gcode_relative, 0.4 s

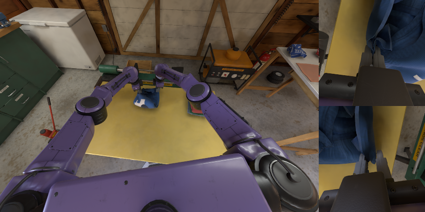R 682 -73 32, 13 13 -98, 99 0 13, 21. L 681 66 33, 14 -14 -98, -99 0 -14, 6. Base. Head -8 58. Camera 118 -10 681, 53 -7 -85, -14 -99 0

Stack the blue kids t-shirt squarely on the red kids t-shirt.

T1 G91 G1 X-0.1 Y-1.0 Z7.7 A0.0 B0.0 C0.0 S30.2
T2 G91 G1 X0.0 Y0.0 Z0.0 A0.0 B0.0 C0.0 S6.4
